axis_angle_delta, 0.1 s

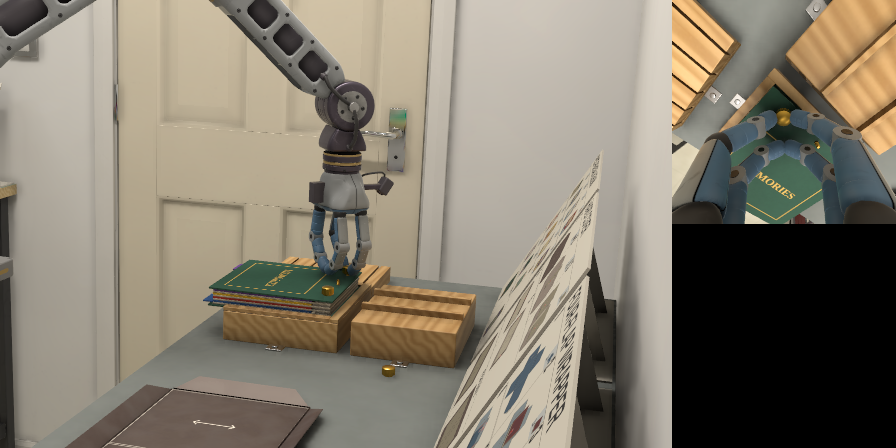R 607 -538 910, 0 0 -100, -69 -72 0, 12, tips 18 -14 146, 18 14 146, -18 6 143, -18 -6 143. Camera -889 -939 1304, 94 26 -21, 27 -96 4

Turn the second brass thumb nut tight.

position: 0.8 0.4 0.0; rotation: 0.00 0.00 -1.00 30.0; gripper: 0.0; thumb: 0.0 1.1 -0.5; index: 0.0 -1.6 -0.7; middle: 0.0 -0.7 -0.4; ring: 0.0 0.7 -0.3
